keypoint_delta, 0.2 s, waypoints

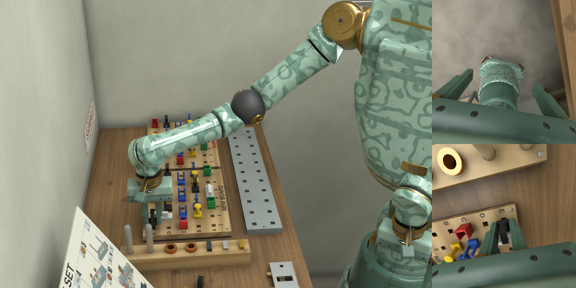R -166 919 1132, 1 100 0, -100 1 -8, 21. L 401 875 891, 0 100 0, -85 0 52, 110. Base. Camera 1774, 0 52 85, 100 0 0

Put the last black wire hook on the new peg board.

R501503500479501498520500501 L500500500 B500500500
